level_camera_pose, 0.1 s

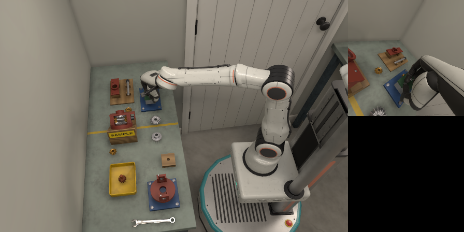R -117 1073 896, -4 100 3, -51 -5 86, 0, tips 23 52 154, 26 80 158, 9 63 93, -14 60 83, -30 58 75. Base. Camera 1147, 0 81 59, 100 0 0
R471768474496600503449495586000t500500500i500500500m500500500r500500500l500500500 B500500500

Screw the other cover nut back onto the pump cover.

R471769474498600504457496590000t504512494i502487493l501500500
